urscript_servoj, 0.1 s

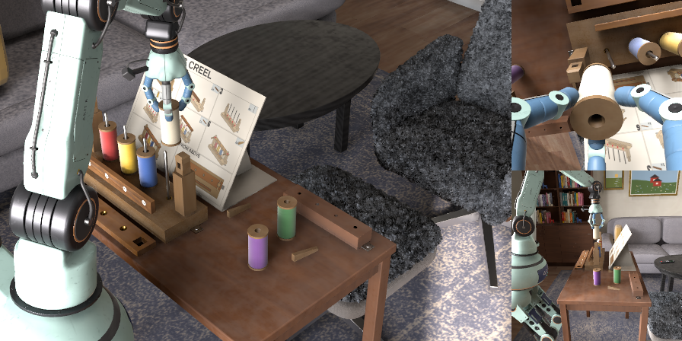R joints -29 9 105 -5 59 -20, 379 208 304, 0 0 -100, 63 78 0, 39, tips 0 -28 146, 25 14 146, -23 13 146. Torso joints 268. Base. Camera -518 -1058 1229, 55 60 -58, 74 -68 0
servoj([-0.5074, 0.1558, 1.8321, -0.0822, 1.0258, -0.3460])
rq_move(185)
set_thumb([0.000, -0.028, 0.146])
set_index([0.025, 0.014, 0.146])
set_middle([-0.023, 0.013, 0.146])
set_torso([0.268])
set_base([0.000, 0.000, 0.0000])

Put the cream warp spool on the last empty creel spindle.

servoj([-0.5602, 0.1984, 1.8063, -0.1028, 1.0194, -0.2817])
rq_move(212)
set_thumb([0.000, -0.014, 0.141])
set_index([0.006, 0.002, 0.138])
set_middle([-0.006, 0.004, 0.138])
